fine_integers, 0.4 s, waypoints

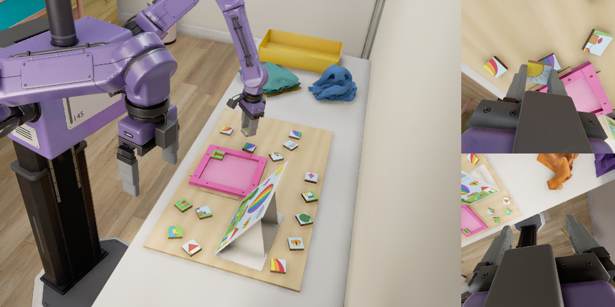R 530 -246 1254, 0 0 -100, 0 -100 0, 94. L 366 458 878, 0 1 -100, 85 -53 -1, 38. Base. Camera 936 -708 1781, -37 69 -62, 85 52 7
52995,-24631,125449,31411,-13,24,9400,36618,45848,87821,-27427,-15149,8,3808,0,0,0

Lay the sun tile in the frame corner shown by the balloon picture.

53004,-24707,125481,31422,-14,19,9400,43408,37111,85821,-30938,-5377,-56,2708,-28,0,-5
